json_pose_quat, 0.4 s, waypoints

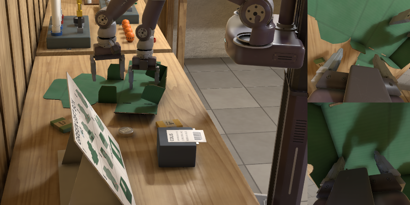R 462 -25 817, -2 14 -99, 99 10 0, 92. L 571 131 914, -1 -1 -100, -92 -38 2, 94. Base. Camera 158 1744 1568, 13 -90 -42, -99 -16 2
{"right": {"position": [0.462, -0.025, 0.817], "rotation": [0.054, -0.668, -0.741, -0.049], "gripper": 0.092}, "left": {"position": [0.571, 0.131, 0.914], "rotation": [0.009, 0.832, -0.555, -0.001], "gripper": 0.094}, "base": [0.000, 0.000, 0.000]}

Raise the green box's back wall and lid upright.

{"right": {"position": [0.461, -0.024, 0.806], "rotation": [0.061, -0.669, -0.739, -0.055]}, "left": {"position": [0.571, 0.133, 0.880], "rotation": [0.000, 0.743, -0.669, -0.001]}}
